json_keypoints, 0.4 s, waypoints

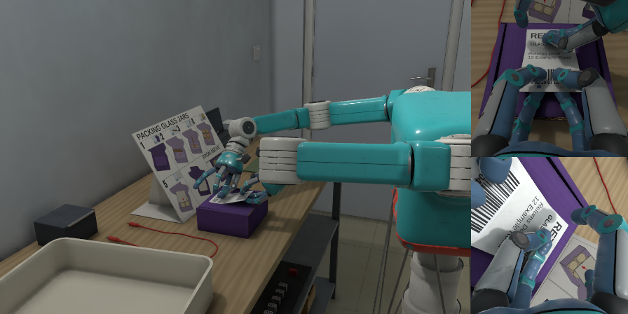R 602 -7 84, 18 61 -77, 98 -11 14, 73, tips 0 -7 123, 39 0 123, 0 79 119, -5 0 122. L 515 2 97, 83 -9 -55, 32 -74 60, 16, tips 0 14 123, 14 0 123, 0 -16 125, -17 0 124. Base. Camera 224 1072 584, 27 -91 -32, -96 -28 -3
{"right": {"points": [579.8, -80.3, 176.7, 556.0, -1.7, 77.7, 647.1, -11.9, 91.0], "thumb": [0.0, -6.7, 123.3], "index": [39.3, 0.0, 123.1], "middle": [0.0, 79.3, 118.9], "ring": [-5.3, 0.0, 122.0]}, "left": {"points": [415.8, 12.6, 162.8, 521.1, -11.5, 107.6, 509.8, 15.1, 86.1], "thumb": [0.0, 13.7, 123.2], "index": [13.7, 0.0, 123.3], "middle": [0.0, -15.7, 124.9], "ring": [-17.3, 0.0, 123.5]}, "base": [0.0, 0.0, 0.000]}

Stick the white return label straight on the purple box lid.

{"right": {"points": [579.8, -79.4, 164.2, 556.1, -2.0, 64.7, 645.5, -12.0, 77.1], "thumb": [0.0, -5.6, 122.9], "index": [39.4, 0.0, 123.1], "middle": [0.0, 79.0, 119.0], "ring": [-17.3, 0.0, 126.9]}, "left": {"points": [399.2, 14.7, 175.2, 496.0, -8.5, 106.1, 483.0, 16.7, 87.6], "thumb": [0.0, 13.3, 123.2], "index": [13.0, 0.0, 123.4], "middle": [0.0, -13.3, 122.8], "ring": [-13.8, 0.0, 123.1]}, "base": [-0.2, 0.0, 0.000]}
